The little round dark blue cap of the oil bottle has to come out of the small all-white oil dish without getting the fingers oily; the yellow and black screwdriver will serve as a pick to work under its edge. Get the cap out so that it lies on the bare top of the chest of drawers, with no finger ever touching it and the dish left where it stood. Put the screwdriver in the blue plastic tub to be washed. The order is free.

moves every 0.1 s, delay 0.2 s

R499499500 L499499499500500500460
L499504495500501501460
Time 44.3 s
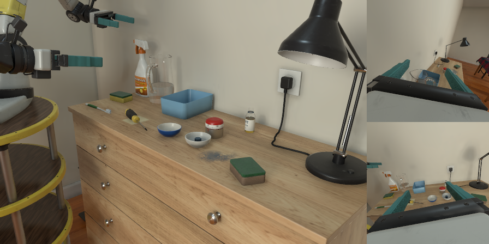C520 R432539477570516570572491431110e347452450 L432524634590516460458509410110e346455600

R499500499 L500511488501503502460
L502522479502506503500
L504532470503509504462
L505538464504510506500
L504540462504511506500
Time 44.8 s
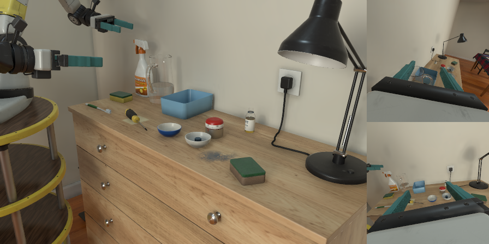C520 R432540477570516570572491431110e347452450 L434536623584523451448509415061e348456602

L504540462504511506500
L504540463504511506500
L503539462504511507500
L504539463504511507500
L504540463504511506500
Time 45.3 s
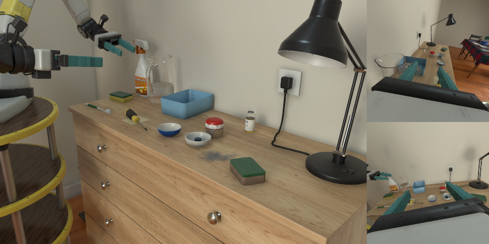C520 R432540477570516570572491431110e347452450 L437559602569536437430507429062e357461607

L503540463504511506500
L503539463504511506500
L504539464505510506500
L503537466504510506500
L502533469504509506500
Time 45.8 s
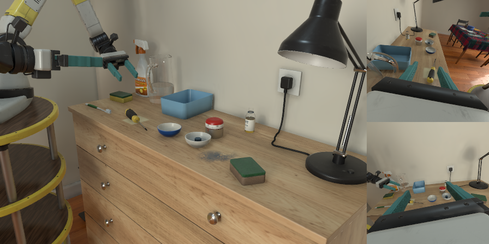C520 R432540477570516570572491431110e347452450 L440581581550548427416503445062e371469611

L502525477503507504500
L501516485502504502500
L500508492501502501500
L499502497501501501500
hold
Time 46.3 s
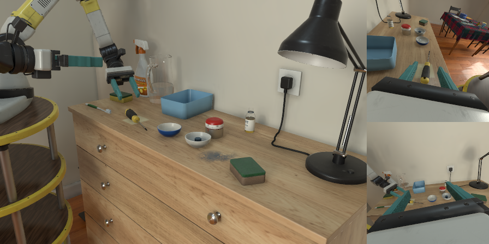C520 R432540477570516570572491431110e347452450 L441592572540552425411500453062e381475611

hold
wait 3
L498499500
hold
hold
L499500499
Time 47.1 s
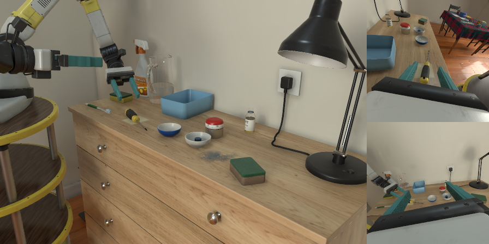C520 R432540477570516570572491431110e347452450 L441592572539553425411500454062e381475611

L501507495
L503516491
L504523488
L505526487
L504523489
L503518492
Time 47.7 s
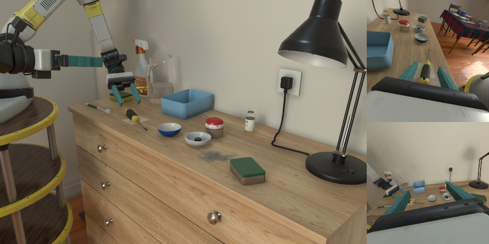C520 R432540477570516570572491431110e347452450 L443600568539553425411500454062e388482614

L502514495
L501510496
L500505498
hold
hold
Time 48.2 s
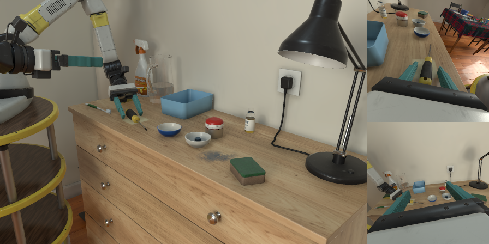C520 R432540477570516570572491431110e347452450 L445609564539553425411500454062e392488616

hold
L499500499500500500460
L499500499500500500460
L499499500500500500460
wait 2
L499499500500500500460
L499500499500500500490
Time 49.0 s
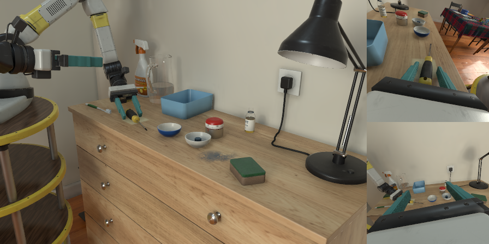C520 R432540477570516570572491431110e347452450 L445609564539553425411500454033e392488616

L499500499500500499490
L499500499500500500490
hold
hold
hold
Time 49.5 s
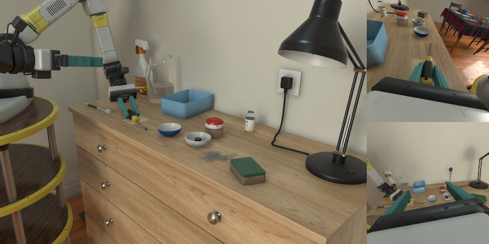C520 R432540477570516570572491431110e347452450 L445609564539553425411500454032e392488616

hold
L501491497
L503481495
L506468491501499500500
L508459486501496501500
L506463481503491503500
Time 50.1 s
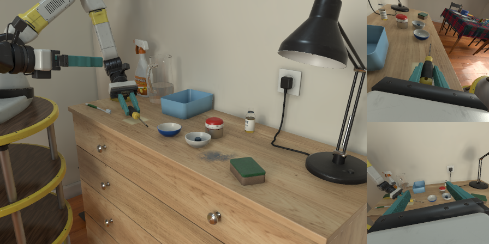C520 R432540477570516570572491431110e347452450 L447601562540554426412500453032e389481611

L503473477504487504500
L502479476505485504500
L502482476505484505500
L503483475505484505500
L504483474505485505500
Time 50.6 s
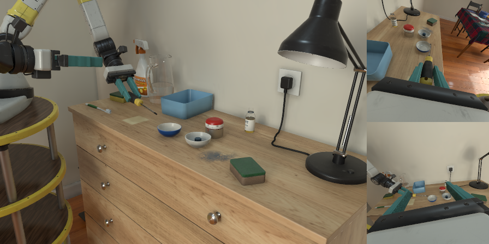C520 R432540477570516570572491431110e347452450 L449586550551563442426498433033e378463595

L505483474505485506500
L506483473506484506500
L508484473505484507500
L509484473503485508500
L510485473502486510500
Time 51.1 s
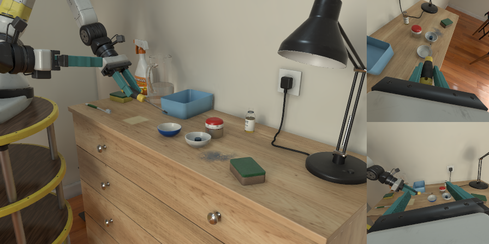C520 R432540476570516570572491431110e347452450 L454577533557576467452498412033e369453576

L511486474501487511500
L513487475500488512500
L514488476499488512500e513505486
L515488477499488512500e520508492
L516488479500488512500e524511494
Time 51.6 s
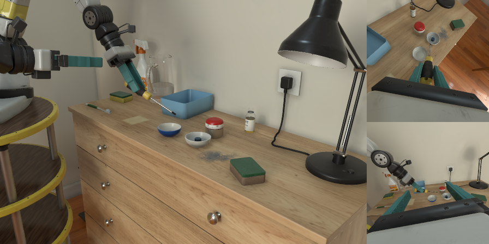C520 R432540476570516570572491431110e347452450 L461570519544588480476490403032e370452562

L517489478499488512500e529514494
L518490478499488512500e533517495
L519491479499489512500e537522495
L521493482499490513500e541527495
L523499486499492514500e547535497
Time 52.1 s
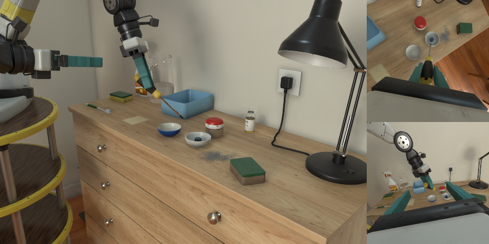C520 R432540476570516570572491431110e347452450 L472564507524596488502487401032e386460559

L524505491500493515500e550542497
L522510496499495514500e547546496
L519511498499497512500e540545496
L513509500499498509500e529536495
L508506501500499505500e518524496
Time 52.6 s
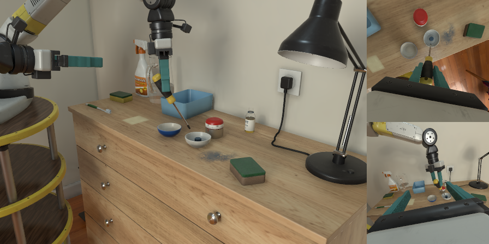C520 R432540476570516570572491431110e347452450 L484569503499599488515488402032e410482558

hold
L500500500500500500500
hold
hold
L504500501
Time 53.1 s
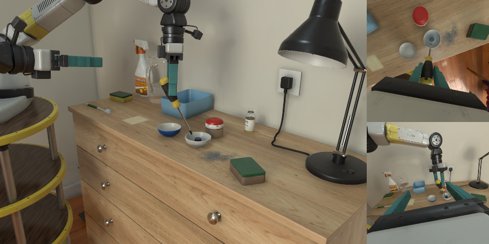C520 R432540476570516570572491431110e347452450 L486570503496599488516489402032e414488557

L509501502e510515498
L512502501e513521498
L512501501e513521497
L509501500e510517497
L505501501e507513498
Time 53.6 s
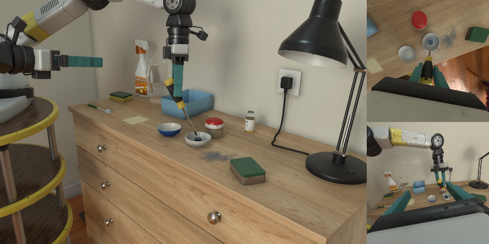C520 R432540476570516570572491431110e347452450 L491571503496599488516489402032e418494556

L501501501e505509500
L499502500e504507501
L499503501e504507501
L499502501e504508501
L501502501e504508499
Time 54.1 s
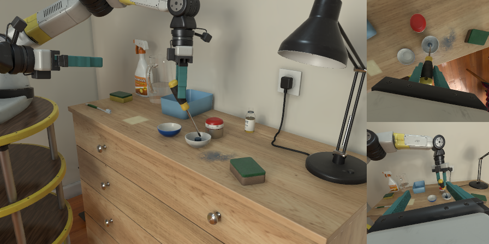C520 R432540476570516570572491431110e347452450 L493573503496599488516489402032e420498557

L502501500e504508495
L503501500e504508494
L503501501e504508494
L502502501e504508495
L501503501e504508495
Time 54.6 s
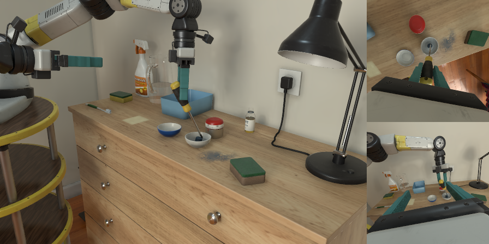C520 R432540476570516570572491431110e347452450 L495573503496599488516489402032e422500557

L501502500e503508494
L501499500
L501494501
L499491501
L498488500
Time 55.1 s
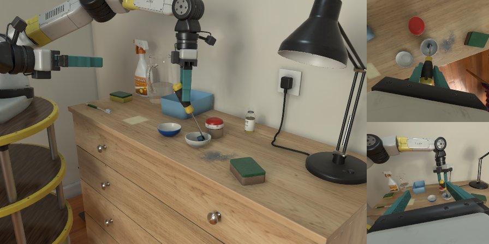C520 R432540476570516570572491431110e347452450 L496574503496599488516489402032e422502555

L495488501
L489493502500501495500
L482499502501502490500
L476502503501504487500
L474505503501504485500
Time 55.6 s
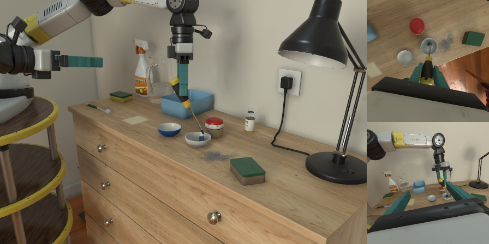C520 R432540476569516570572491431110e347452450 L492570503504599489514489402032e417492561

L474509502502504485500
L475512501503504485500
L476515501504504485500
L476516502504504485500
L477517503504504484500
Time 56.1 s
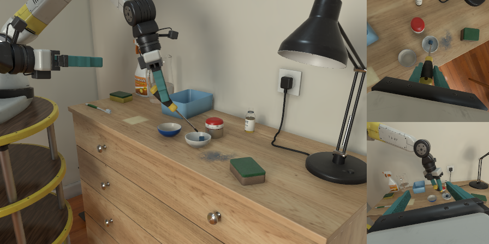C520 R432540476569516570572491431110e347452450 L477577504534594493502492400032e402473566

L479517503504504485500
L482515503504503487500
L485513503503503489500
L489510502502502492500
L494505501501501495500
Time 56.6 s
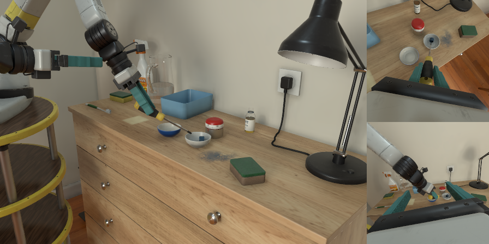C520 R432540476569516570572491431110e347452450 L467586505556583496493499400032e392465555

L497501500
L499500501500500499500
hold
L499499501
hold
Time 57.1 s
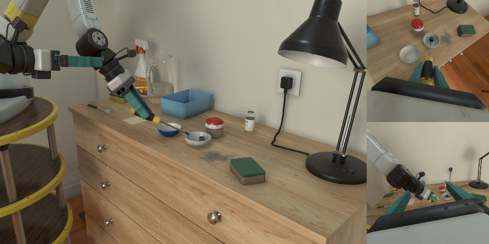C520 R432540476570516570572491431110e347452450 L466587505559581496493500400032e392465553

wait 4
L501503502500500497500
L503509502499500494500
L505513501499500492500
L506514500499500491500
L505513499499500492500
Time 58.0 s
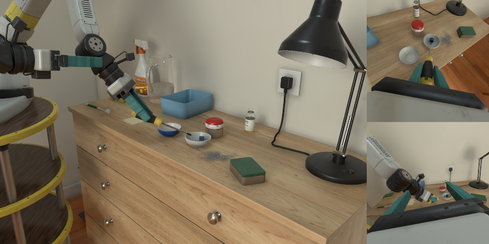C520 R432540476570516570572491431110e347452450 L468591505564576496493500400032e396468553

L504509500499500494500
L506503501500500499500
L509498500501500504500
L508498499
L507501500
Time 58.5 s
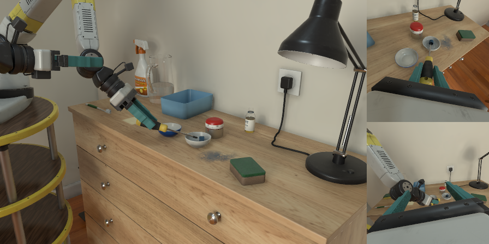C520 R432540476570516570572491431110e347452450 L473595504568573496493501400032e401473552

L505503500499500498500
L504503500499500496500
L501503501500500495500
L500503501499500494500
L499504501499500493500
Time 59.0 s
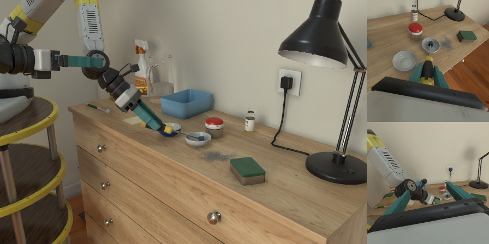C520 R432540476570516570572491431110e347452450 L475597504572570495493500400032e404476551

L499504501500500493500e508510495
L500504500500500494500e508510494
L500504500499500494500e509511496
L501504501499500493500
L501504501500500493500
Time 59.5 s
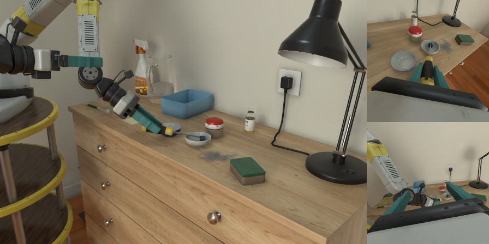C520 R432540476570516570572491431110e347452450 L476600504579561495493500400032e409481549

L500504501500500493500
L500504501499500492500
L501506501499500490500
L501507501499500488500
L501506500499500488500
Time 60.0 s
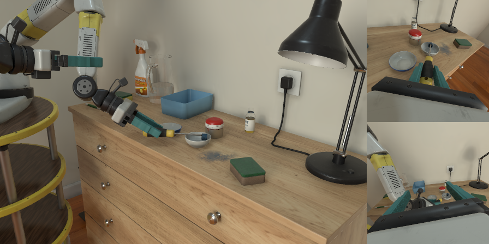C520 R432540476570516570572491431110e347452450 L477603504587549494493500400032e415490546

L501503500499500490500e514526496
L500497500499500494500e509515506
L499492501e503503510
L499493501
hold
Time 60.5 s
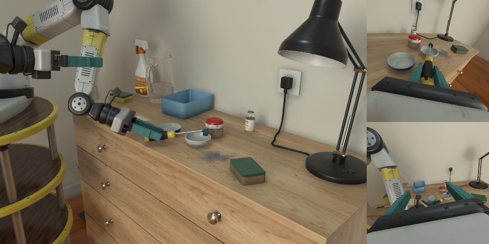C520 R432540476570516570572491431110e347452450 L477603504593536494493500400032e420499546

L499499501500500499500
hold
hold
L499499500500501500500
L497499498
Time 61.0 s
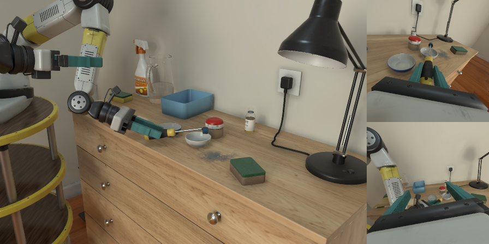C520 R432540476570516570572491431110e347452450 L477603504593536493493500400032e420499546

L495499495500502500500
L493499492500503500500
L492499490500504499500
L492499490500504499500
L492499490500504500500
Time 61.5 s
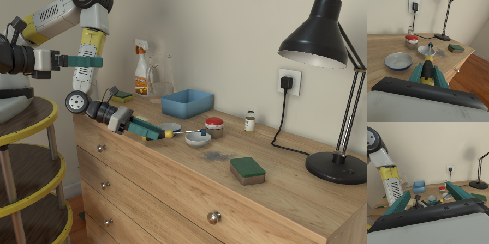C520 R432540476570516570572491431110e347452450 L474603500593536488488500401032e420499545

L491499490500504500500
L491499490500504500500
L492499490500503500500
L493499491500503500500
L493500491500504500500
